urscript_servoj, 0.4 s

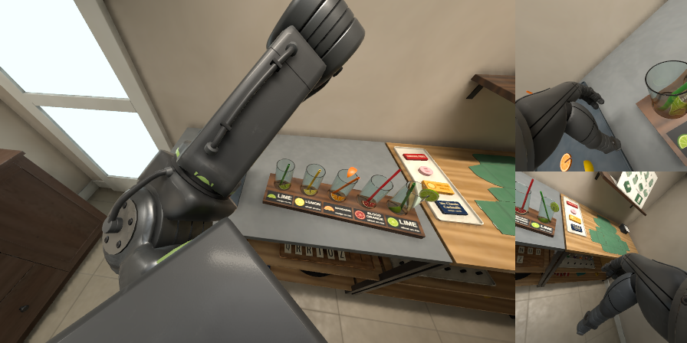R joints 34 121 -28 129 100 -48 28, 387 -390 1210, 0 0 -100, 100 0 0, 81, tips 13 -10 103, 18 89 104, 3 90 105, -11 90 102, -24 88 86. L joints 124 -1 133 125 -50 -43 -107, 406 441 1029, 1 -12 -99, -80 -60 6, 61, tips 13 -2 105, 20 -77 106, 5 -76 105, -8 -34 56, -18 -33 50. Torso joints 817. Base. Head 50 48. Camera 103 60 1486, 43 51 -74, 76 -64 0
servoj([0.6018, 2.1185, -0.4886, 2.2482, 1.7483, -0.8388, 0.4815]) # right
rq_move(0) # right
set_thumb([0.013, -0.010, 0.103]) # right
set_index([0.018, 0.089, 0.104]) # right
set_middle([0.003, 0.090, 0.105]) # right
set_ring([-0.011, 0.090, 0.102]) # right
set_little([-0.024, 0.088, 0.086]) # right
servoj([2.1688, -0.0146, 2.3276, 2.1835, -0.8701, -0.7429, -1.8660]) # left
rq_move(60) # left
set_thumb([0.013, -0.002, 0.105]) # left
set_index([0.020, -0.077, 0.106]) # left
set_middle([0.005, -0.076, 0.105]) # left
set_ring([-0.008, -0.034, 0.056]) # left
set_little([-0.018, -0.033, 0.050]) # left
set_torso([0.817])
set_base([0.000, 0.000, 0.0000])
set_head([0.8704, 0.8391])

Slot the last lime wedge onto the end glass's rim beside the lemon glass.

servoj([0.5996, 2.1178, -0.4881, 2.2491, 1.7449, -0.8376, 0.4844]) # right
servoj([1.9664, 0.0380, 2.1619, 2.4140, -0.5757, -0.9958, -2.1702]) # left
rq_move(61) # left
set_ring([-0.009, -0.034, 0.055]) # left
set_little([-0.018, -0.033, 0.049]) # left
